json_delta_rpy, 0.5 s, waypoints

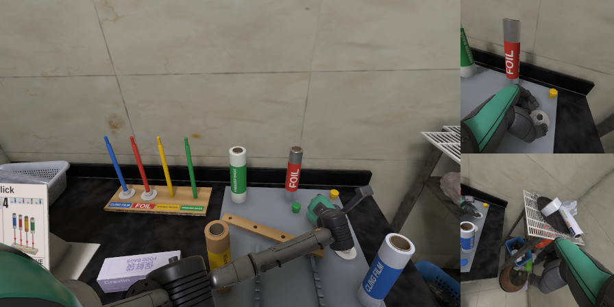R 394 -300 1131, 0 0 -100, 99 -14 0, 11, tips 14 28 124, 15 65 125, 7 44 74, -10 41 66, -22 39 60. L 675 17 838, 60 -39 -69, -55 -83 -1, 24, tips 15 -20 124, 15 -74 125, 7 -43 74, -10 -40 66, -21 -39 60. Base. Head 29 28. Camera 117 44 1360, 73 43 -54, 48 -88 -4

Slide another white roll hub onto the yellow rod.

{"right": {"position": {"x": 0.2, "y": -0.2, "z": -0.1}, "thumb": {"thumb_x": -0.6, "thumb_y": -0.4, "thumb_z": 0.0}, "index": {"index_x": -0.1, "index_y": -0.1, "index_z": 0.6}, "middle": {"middle_x": -0.1, "middle_y": 0.4, "middle_z": -0.4}, "ring": {"ring_x": 0.0, "ring_y": -0.1, "ring_z": -0.7}, "little": {"little_x": 0.2, "little_y": 0.0, "little_z": 0.1}}, "left": {"position": {"x": 1.3, "y": -1.1, "z": -14.9}, "rotation": {"roll": 0.0, "pitch": -0.1, "yaw": 0.0}, "grip": 0.24, "thumb": {"thumb_x": 0.1, "thumb_y": -0.3, "thumb_z": 0.0}, "index": {"index_x": 0.0, "index_y": 0.5, "index_z": 0.0}, "middle": {"middle_x": 0.0, "middle_y": 0.0, "middle_z": 0.1}, "ring": {"ring_x": 0.0, "ring_y": 0.0, "ring_z": 0.1}, "little": {"little_x": 0.2, "little_y": 0.0, "little_z": 0.0}}, "base": {"forward": -0.1, "left": -0.1, "turn_left": 0.0}}
